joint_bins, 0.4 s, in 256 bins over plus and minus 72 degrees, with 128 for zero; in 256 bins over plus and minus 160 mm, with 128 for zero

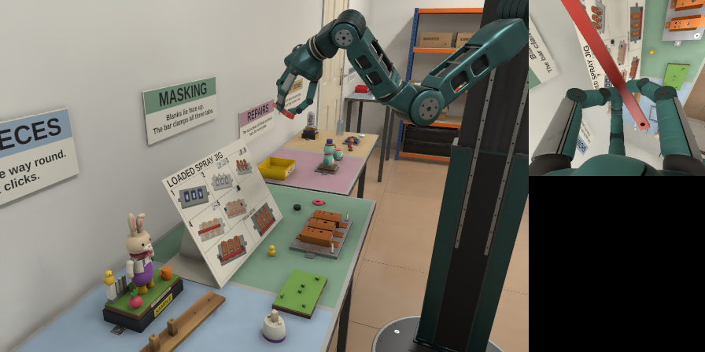R joints 47 44 94 -48 -92 -125, 391 -498 417, 13 -44 -89, 49 81 -32, 9, tips 0 -6 146, 21 12 152, -7 4 150. Torso joints 811. Base. Camera 1269 -60 601, -82 -46 -36, -49 87 0

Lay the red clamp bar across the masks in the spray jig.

136 127 116 139 110 169 0 128 128 128 128 128 128 128 128 128 128 128 128 128
